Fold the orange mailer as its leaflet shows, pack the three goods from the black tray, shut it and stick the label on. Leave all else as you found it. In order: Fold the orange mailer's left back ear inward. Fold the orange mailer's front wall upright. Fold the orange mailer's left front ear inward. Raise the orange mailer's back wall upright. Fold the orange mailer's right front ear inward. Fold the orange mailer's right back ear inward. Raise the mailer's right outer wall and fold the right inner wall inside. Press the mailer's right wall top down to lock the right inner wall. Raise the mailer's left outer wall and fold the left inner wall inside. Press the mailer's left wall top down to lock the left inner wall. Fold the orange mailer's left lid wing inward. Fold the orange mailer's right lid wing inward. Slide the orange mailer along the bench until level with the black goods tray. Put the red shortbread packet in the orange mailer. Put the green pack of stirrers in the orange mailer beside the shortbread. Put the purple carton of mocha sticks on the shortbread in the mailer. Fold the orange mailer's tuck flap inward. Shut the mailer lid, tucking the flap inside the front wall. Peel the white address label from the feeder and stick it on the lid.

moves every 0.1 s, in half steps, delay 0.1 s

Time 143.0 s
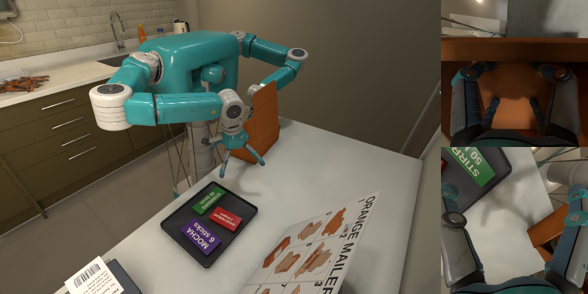C535 R510617399511598518552479583126t500405608i593500610m500592611r404500608e435556373 L535641463499600498599501517085t500550623i550500623m500451623r450500623e585570514

R512492553504516496500m500505496
R526490550504522496500
R539492547506524496500m500508494e536502503 Li500500501m500496501
R549498536506522496500m500509493e546504505
R556502524504518496500m500510491
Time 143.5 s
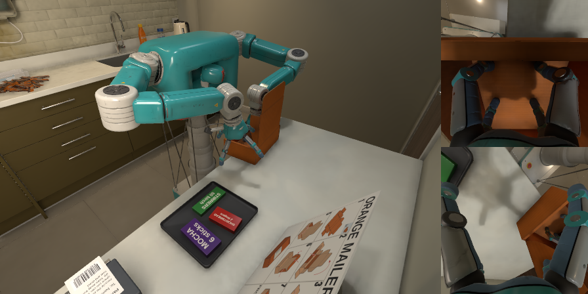C535 R517616412518596520566473570126t500405608i593500610m500593611r404500608e441557373 L535641463499600499599501517085t500550623i550500623m500451623r451500623e585570514

R555508512502516494500m500508493 Lr499500501
R546514503502514496500m500506494 Lm500495502
R538516495502508498500m500503496
R535514489m500500499
R521508490500502500500m500499500 Li500500501
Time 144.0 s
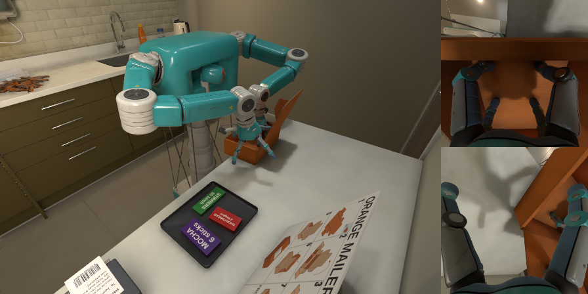C535 R529619412523595520571469563126t500405608i593500610m500599605r404500608e450561375 L535641463499600499599502517085t500550623i550500623m500452623r451500624e585570514

R502502496m500498500 Lm500494501
R469488508498498502500m500497500
R437478515498492506500m500497499
R427480505496488506500m500498497 Lm500493500r499500500
R437488487496484506500m500501494
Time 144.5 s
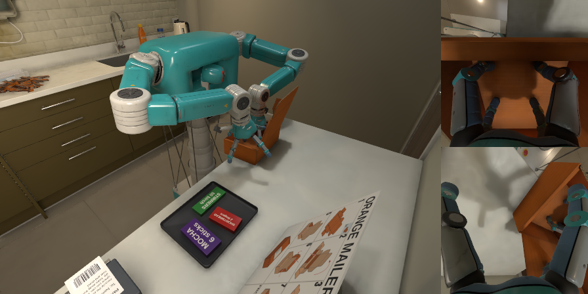C535 R519617414521596520568472567126t500405608i593500610m500595610r404500608e443558374 L535641463499600499599502517085t500550623i550500623m500452623r451500624e585570514

R456494475496480506500m500504491
R472496470496480506500m500506489
R484496469498484504500m500506489 Lm500492501r498500500
R492498471498486502500m500500498
R496498470498488502500m500497502 Lm500492500
